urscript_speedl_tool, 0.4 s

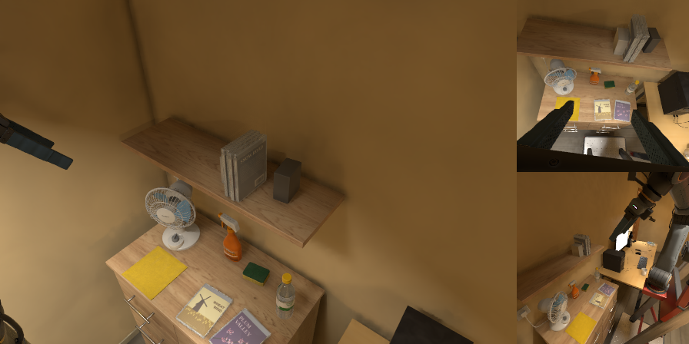R -429 396 581, 46 81 38, 71 -8 -70, 100. Camera 1164, 0 61 79, 100 1 0

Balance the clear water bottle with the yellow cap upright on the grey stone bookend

speedl(in_tool([0.011, 0.001, 0.227, -0.25, 0.22, 0.34]), a=5)
rq_move(56)
